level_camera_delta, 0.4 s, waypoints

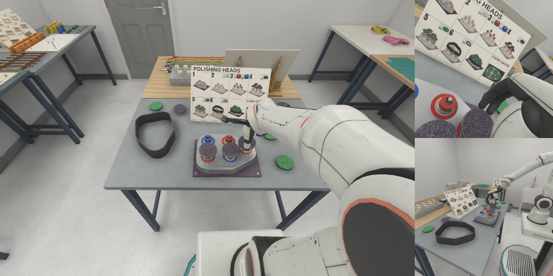R 178 587 507, 0 100 0, 30 0 96, 81, tips 22 14 177, 35 116 178, 9 115 178, -14 60 81, -31 59 73. Base. Camera 713, 0 75 66, 100 0 0

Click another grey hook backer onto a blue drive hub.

R499452499500500500510t500496500i499507500m500507500r500498510l501497510 B500500500
